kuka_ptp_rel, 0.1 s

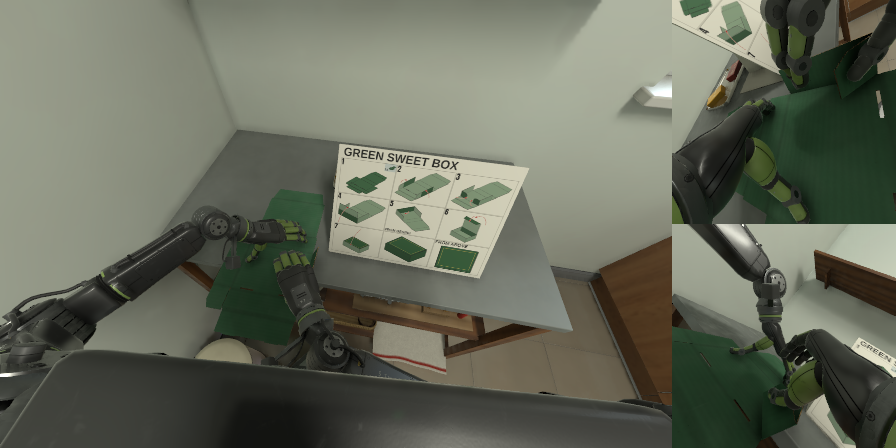R joints 0 9 -70 110 -63 -44 64, 313 149 890, 61 36 -71, 60 38 71, 53, tips 15 13 124, 21 81 125, 4 81 125, -12 82 122, -28 83 109. L joints 18 51 -38 104 70 -53 -34, 408 205 816, 2 -1 -100, -48 88 -2, 96, tips 15 37 106, 21 -130 107, 4 -130 108, -13 -131 104, -31 -125 83. Torso joints 476. Base. Head 5 55. Camera 92 8 1434, 57 5 -82, 9 -100 0

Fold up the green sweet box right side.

R: PTP_REL {A1 1.02, A2 0.44, A3 -0.95, A4 2.89, A5 4.27, A6 -0.31, A7 -4.09}
R: GRIP(52.6)
